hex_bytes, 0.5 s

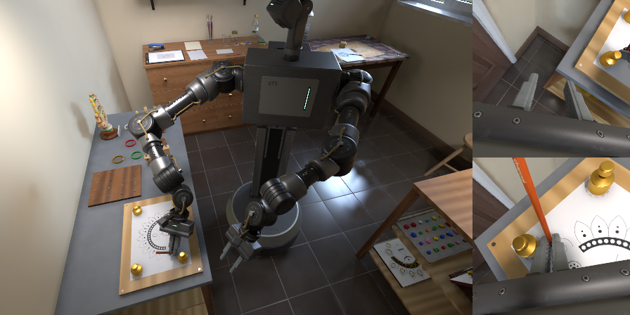R -216 846 373, -16 76 -63, -97 0 26, 5. L -13 783 311, -47 80 -37, -62 0 79, 42. Base. Camera 883, 1 70 71, 100 -1 0

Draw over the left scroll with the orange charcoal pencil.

7DA89A7BF800800800FFF8008008008008008009E1800800800
